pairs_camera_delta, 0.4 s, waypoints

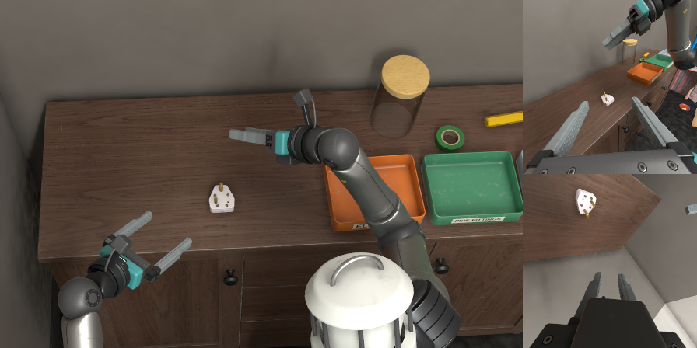R -33 -76 1628, -72 -14 68, -70 11 -71, 30. L -173 104 1573, 52 -43 73, 81 51 -28, 80. Camera 1631, 4 -49 -87

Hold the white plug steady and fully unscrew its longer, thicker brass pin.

R: position x=-22 y=+21 z=+36 rotation rx=-25.8 ry=+10.9 rz=+13.3 | L: position x=+30 y=-16 z=+48 rotation rx=-0.5 ry=-2.8 rz=-3.7
